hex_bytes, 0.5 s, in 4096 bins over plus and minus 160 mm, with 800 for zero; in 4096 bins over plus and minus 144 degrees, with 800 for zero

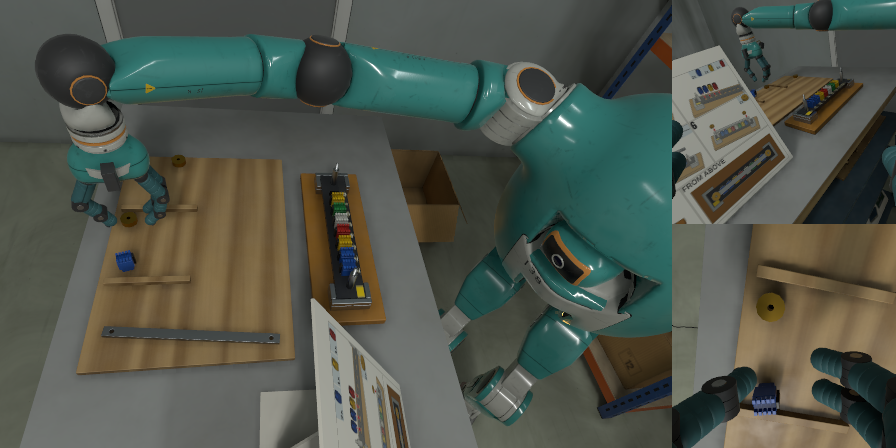R -228 512 392, -1 100 1, 93 0 36, 36, tips 0 -27 145, 12 26 147, -12 26 146. L 378 370 53, -77 20 60, 64 28 72, 126, tips 0 75 145, 12 -74 147, -12 -74 147. Base. Camera 1439, 12 78 62, 99 -15 0

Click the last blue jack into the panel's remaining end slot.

8078037FF800800800B7E8008008008008008008008008008008008008008008000008008008008008008008008008008BC87F816
